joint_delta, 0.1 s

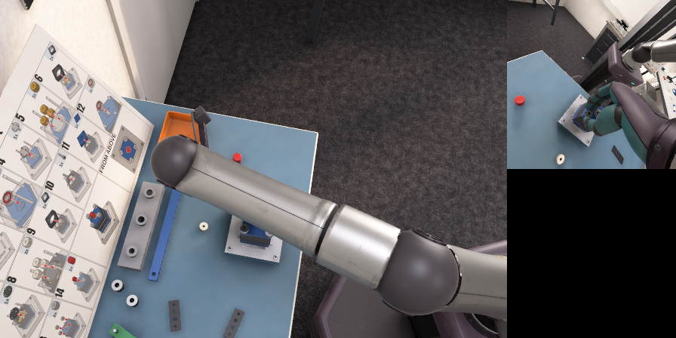R joints 11 53 -40 56 12 112 148, 473 -276 108, 0 -1 -100, -97 24 0, 16, tips 15 32 124, 24 62 125, 7 63 125, -10 40 66, -21 39 59. Torso joints 610. Base. Camera 584 14 925, -15 -40 -91, -97 24 6

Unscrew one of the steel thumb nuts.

R499499502501496498490492t500504500i500495500m500495500r500500500l500500499 B500500500
